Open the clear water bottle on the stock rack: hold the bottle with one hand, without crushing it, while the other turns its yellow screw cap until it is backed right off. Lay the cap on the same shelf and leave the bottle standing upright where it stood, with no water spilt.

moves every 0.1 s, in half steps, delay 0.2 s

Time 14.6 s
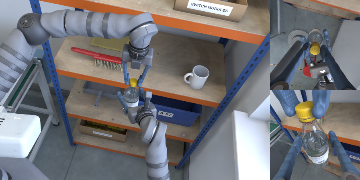C553 R520704397471536589595500531078e548736277 L521680392500600500599500488030e439629398

R502508496512500503500
R500504498506500502500
hold
hold
R500500500500500500470
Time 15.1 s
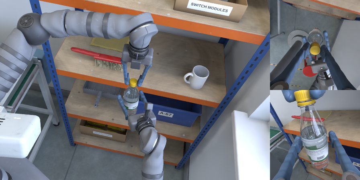C553 R520706395470523593595500531078e541744270 L521680392500600500599500488030e439629398

hold
hold
hold
hold
hold
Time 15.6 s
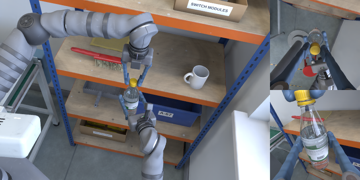C553 R520706395470523593595500531059e540744270 L521680392500600500599500488030e439629398

hold
hold
R498500500500498500495
L500498500500496498500
L500498500502474498500
